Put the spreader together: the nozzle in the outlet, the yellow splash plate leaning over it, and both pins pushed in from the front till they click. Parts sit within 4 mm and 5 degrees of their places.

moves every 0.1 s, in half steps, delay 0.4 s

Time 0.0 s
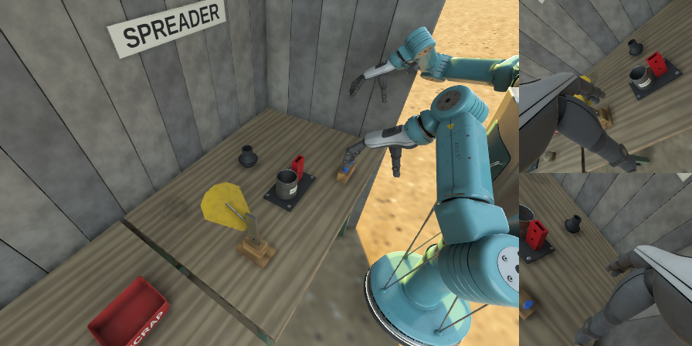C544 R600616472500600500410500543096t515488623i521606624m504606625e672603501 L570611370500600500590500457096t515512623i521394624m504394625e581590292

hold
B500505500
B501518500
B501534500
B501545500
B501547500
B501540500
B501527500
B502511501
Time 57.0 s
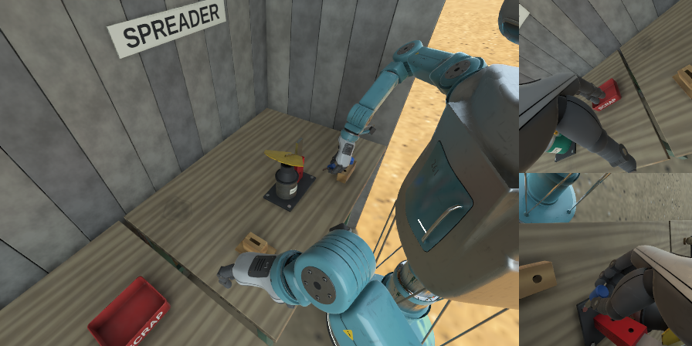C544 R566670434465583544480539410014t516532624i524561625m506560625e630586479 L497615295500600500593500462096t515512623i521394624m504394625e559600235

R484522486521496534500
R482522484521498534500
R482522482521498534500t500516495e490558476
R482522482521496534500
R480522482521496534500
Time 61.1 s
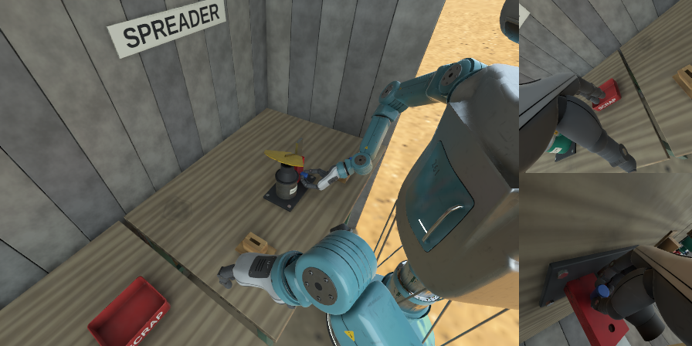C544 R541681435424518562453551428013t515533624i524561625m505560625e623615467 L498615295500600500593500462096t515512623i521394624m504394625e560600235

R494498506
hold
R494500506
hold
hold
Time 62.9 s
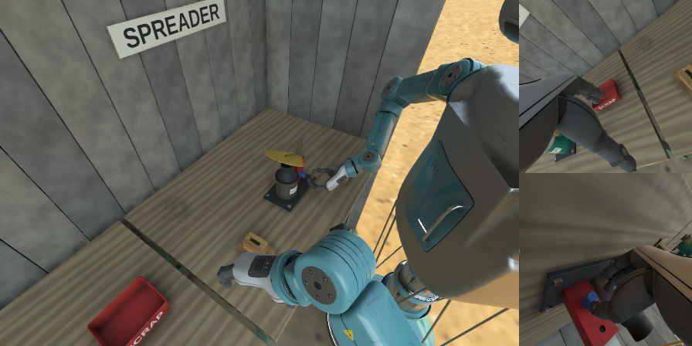C544 R549679431425528560459552425030t515524624i524569625m506570625e625612469 L497615295500600500593500462096t515512623i521394624m504394625e559600235

R512490512485494464500
R512490512485494464500
R514490514485494462500
R516490516483494462500
R518492516483494464500
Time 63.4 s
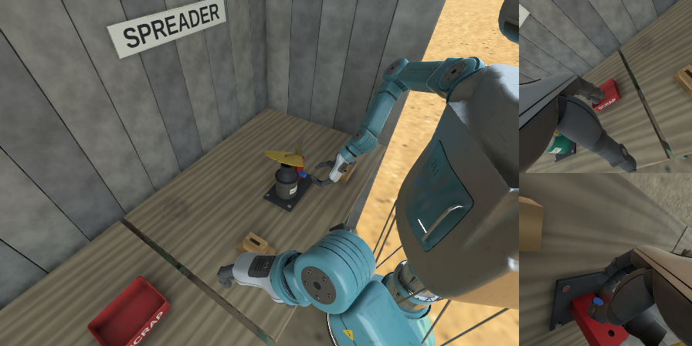C544 R553677433437560548484551415036t515521624i524572625m506572625e625596476 L497615295500600500593500462096t515512623i521394624m504394625e559600235

R520492516485494464500
R522492518485492462500
R530492519483492462500
R538490523483494464500
R550488529483494464500
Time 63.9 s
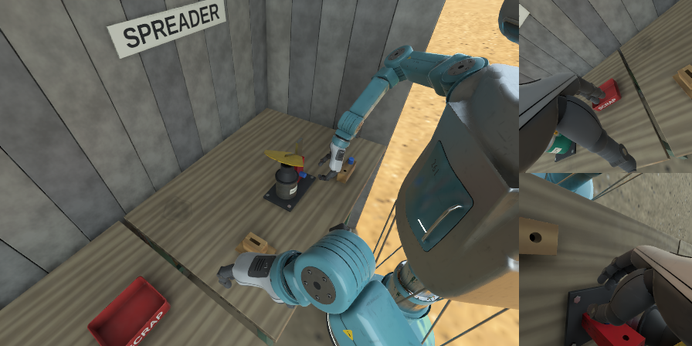C544 R558675437458584535505541409036t515521624i524572625m506572625e624587478 L497615295500600500593500462096t515512623i521394624m504394625e559600235

R563484535483496464500
R571480541485498462500
R577478545485498462500
R575476543485500462500
R567478539487502464500
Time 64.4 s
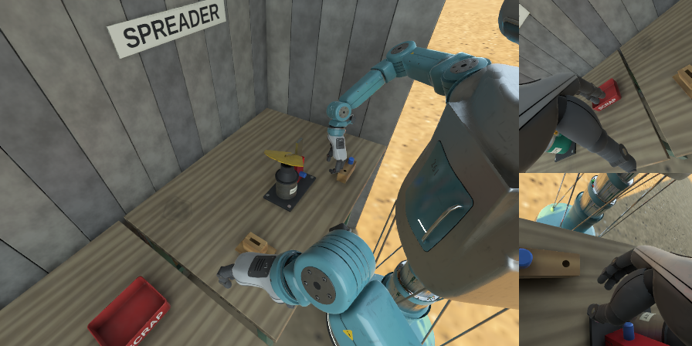C544 R571672444487597520521522405036t515521624i524572625m506572625e626584479 L497615295500600500593500462096t515512623i521394624m504394625e559600235

R548494529491502470500
R530512519494500478500
R516514510
R506506502500500496500
hold
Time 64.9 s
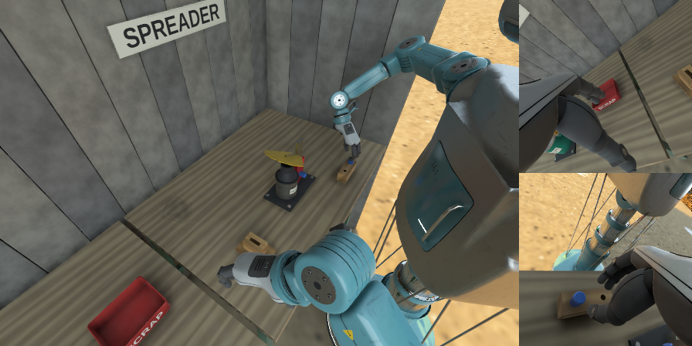C544 R590667454518598508525503403036t515521624i524572625m506572625e630581479 L497615295500600500593500462096t515512623i521394624m504394625e559600235

hold
R498522500t500502501i500498500m500498500
R496544498t500503500
R498550498t501512498i499494499m500494498
R498542500t500503500i500498500m500498500
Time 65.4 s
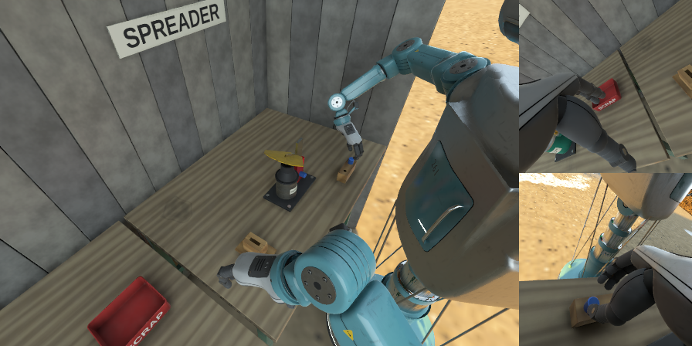C544 R593669455523597506525500403036t515521624i524572625m506572625e629583479 L497615295500600500593500462096t515512623i521394624m504394625e559600235

R500524500t500499500i500501500m500501500
Rt499495501i501502500m500502501
hold
hold
Rt500502500i500498500m500497500
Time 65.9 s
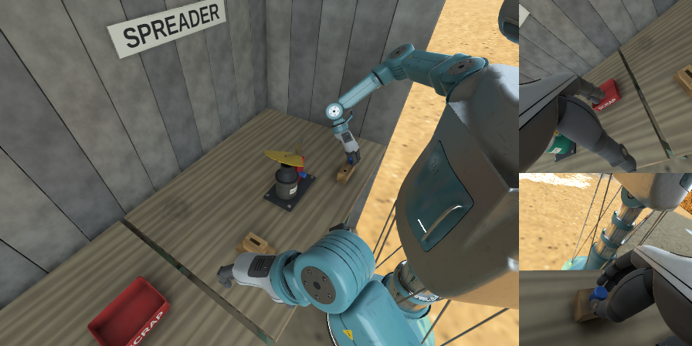C544 R592679454523597506525500403025t516528624i523568625m506568625e625587478 L497615295500600500593500462096t515512623i521394624m504394625e559600235

Rt500505500i500496500m500495500
Rm500495500
Rt500504500i500496500m500495500
Rt500504500i500496500m500495500
Rt500504500i500496500m500495500
Rt500504500i500496500m500495500
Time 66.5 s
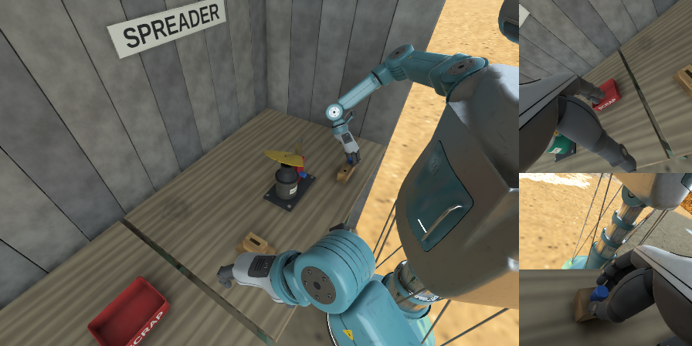C544 R592679454523597506525500403025t515527624i524567625m506567625e624588478 L497615295500600500593500462096t515512623i521394624m504394625e559600235

Rt500499500i500496500m500500499
Rt500501500i499500500m500498499
Rt500508498i499498499m500496498
Rt501515496i499496499m499493498
hold
R500496500i499495499
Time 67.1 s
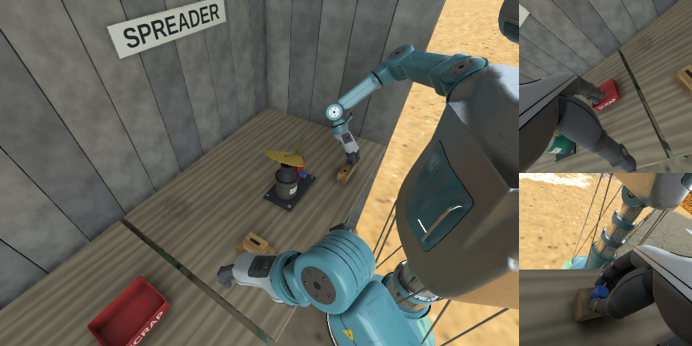C544 R592679454523597506525500403017t515529625i524561625m507561626e624588478 L497615295500600500593500462096t515512623i521394624m504394625e559600235

R500478500i499495498
R500456500t501511497m500493497
R500434500
R498426498500502500500
R490442490504504512500t500513496i499494498
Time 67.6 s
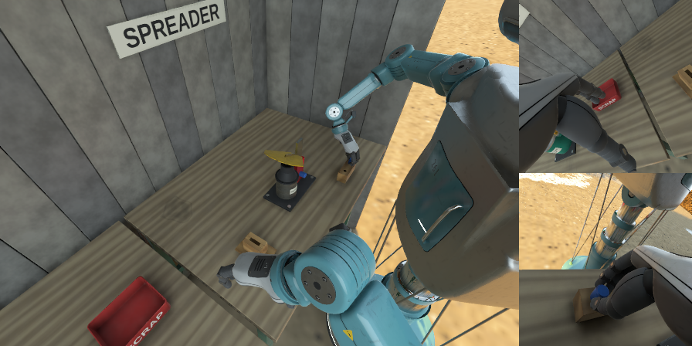C544 R592678454523597506525500403014t516532624i524562626m506561626e625587478 L497615295500600500593500462096t515512623i521394624m504394625e559600235

R482466482508506524500t500514496m500492497
R476486476511508532500t501516495i499493498
R476500474513508536500t501517495
R474506474513508536500m500491496
R474506474513510536500
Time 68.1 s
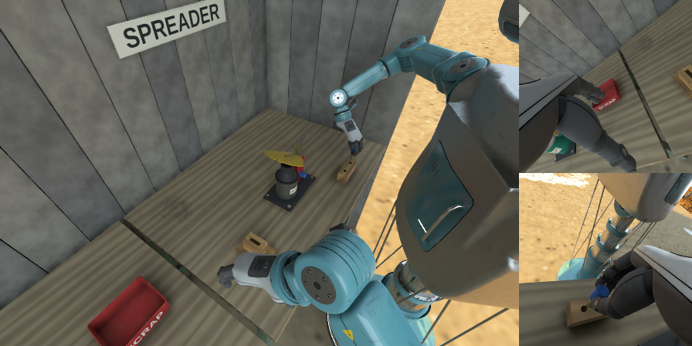C544 R591663453517598508523504403014t515532624i524561625m506560626e634579479 L497615295500600500593500462096t515512623i521394624m504394625e559600235

R474506476513510536500
R476508476513508536500
R474508474513508536500
R474508474513508538500
R474508474513508536500
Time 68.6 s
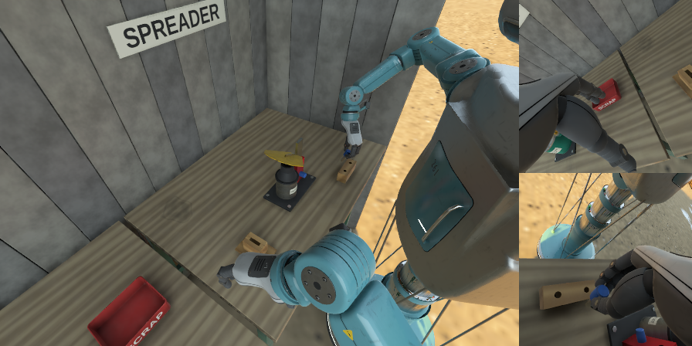C544 R582663447486597520511522403014t515532624i524561625m507561626e641574479 L497615295500600500593500462096t515512623i521394624m504394625e559600235

R474506474511508534500
R474506476511508534500
R476508478511506532500
R476508476511506532500
R476508478513508532500t501511497i499495499m499493497
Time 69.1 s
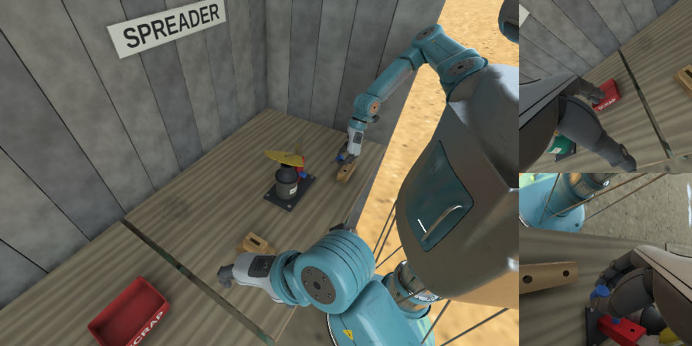C544 R575665441461586532495533406014t515532624i524561625m507561626e642573479 L497615295500600500593500462096t515512623i521394624m504394625e559600235

R472508476513508534500t501512496i499495498m499492497
R470508477513508536500t501511496m499493497e454546497
R470510477513508538500
R466508475513508540500t501513496i499494498m500492497
R470510473513508538500t501512497m500493497
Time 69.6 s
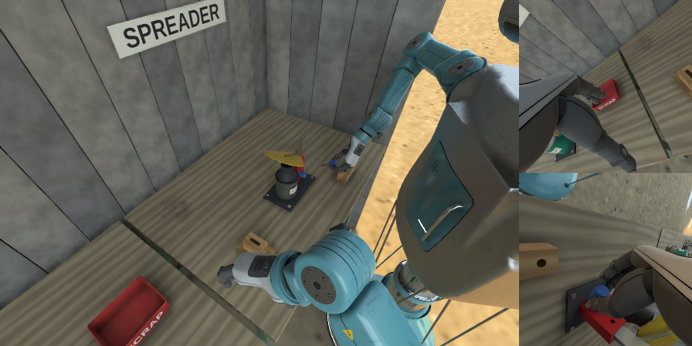C544 R567666435439565545477539411014t515532624i524561625m507561626e635582479 L497615295500600500593500462096t515512623i521394624m504394625e559600235

R470508475513508536500t501511497i499495499
R468508481513508534500
R462506495508506526500
R464504505506504514500
R480502506502502506500
